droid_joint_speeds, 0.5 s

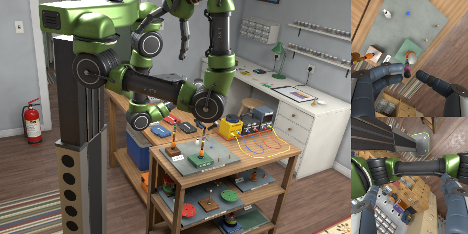R joints 0 77 113 0 110 1, 307 -207 1678, -37 -2 -93, 93 -1 -37, 126, tips 0 -75 145, 12 74 147, -12 74 147. L joints 42 -9 128 31 -90 130, 387 426 1093, 3 6 -100, 97 -25 1, 22, tips 0 20 130, 12 -19 131, -12 -19 130. Torso joints 821. Base. Camera 586 -1089 1884, -22 87 -44, 96 28 8

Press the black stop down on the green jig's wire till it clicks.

[0.00, 0.00, 0.00, 0.00, 0.00, 0.00, 0.00, 0.000, 0.000, 0.000, 0.000, 0.000, 0.000, 0.000, 0.000, 0.000, -0.03, 0.06, 0.06, -0.01, -0.12, 0.11, 0.82, 0.000, 0.000, 0.000, 0.000, 0.000, 0.000, 0.000, 0.000, 0.000, 0.000, 0.000, 0.000, 0.000]
